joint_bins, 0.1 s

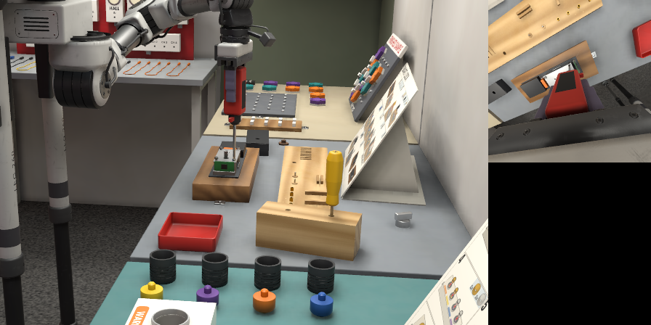R joints -83 105 64 126 -118 -101 -35, 565 94 1092, 1 1 -100, -23 -97 -1, 42. Torso joints 642. Base. Camera 719 -1506 1405, -8 96 -28, 100 9 2

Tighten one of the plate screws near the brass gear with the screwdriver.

128 128 128 128 128 128 128 74 128 128 128 128
